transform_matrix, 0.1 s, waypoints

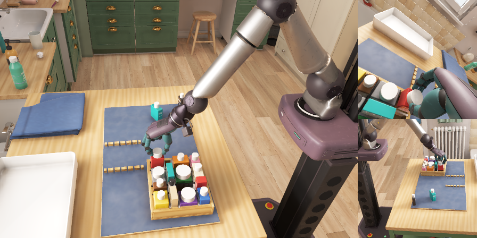R 612 8 128, 1 0 -100, 99 -14 1, 27, tips 14 26 124, 24 67 125, 6 69 125, -10 43 56, -22 42 51. Base. Camera 707 745 872, -17 -76 -63, -98 17 6
matrix: 0.145 0.989 0.008 0.612 0.989 -0.145 0.005 0.008 0.006 0.008 -1.000 0.128; gripper: 0.027; thumb: 0.014 0.026 0.124; index: 0.024 0.067 0.125; middle: 0.006 0.069 0.125; ring: -0.010 0.043 0.056; little: -0.022 0.042 0.051
base: 0.000 0.000 0.000

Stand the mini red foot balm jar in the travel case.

matrix: 0.160 0.987 0.016 0.612 0.987 -0.160 0.009 0.008 0.011 0.015 -1.000 0.120; gripper: 0.013; thumb: 0.015 0.045 0.119; index: 0.023 0.059 0.123; middle: 0.006 0.058 0.122; ring: -0.010 0.043 0.055; little: -0.021 0.041 0.051
base: 0.001 0.000 0.001
